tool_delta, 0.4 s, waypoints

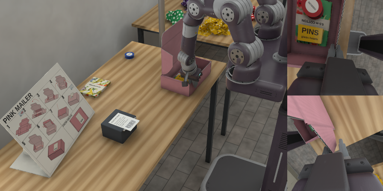R 206 917 1752, -17 95 -26, -65 10 76, 26. L 204 1027 1454, 23 91 34, 83 0 -55, 7. Base. Camera 1076, -3 60 80, 100 5 0

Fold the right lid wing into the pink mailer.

R513483506492511572500 L499501501500500500493 B500500500
